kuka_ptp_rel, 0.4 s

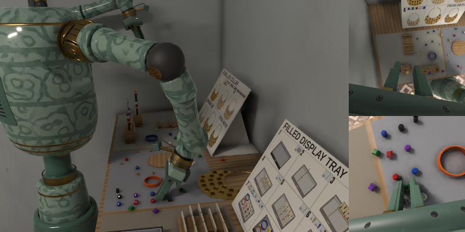R joints 44 88 -104 101 -89 56 -154, 115 -442 17, -36 35 -86, 70 71 -1, 13. L joints 99 33 -79 81 -113 99 -41, 557 124 408, 19 -34 -92, -86 -50 0, 26. Torso joints 455. Base. Camera -505 -1140 591, 67 67 -32, 70 -71 -4

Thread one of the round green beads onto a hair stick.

R: PTP_REL {A1 2.14, A2 2.92, A3 3.10, A4 7.54, A5 -5.33, A6 4.57, A7 6.31}
R: GRIP(10.2)
L: PTP_REL {A1 -0.01, A2 -0.02, A3 -0.01, A4 -0.07, A5 0.01, A6 -0.01, A7 -0.05}
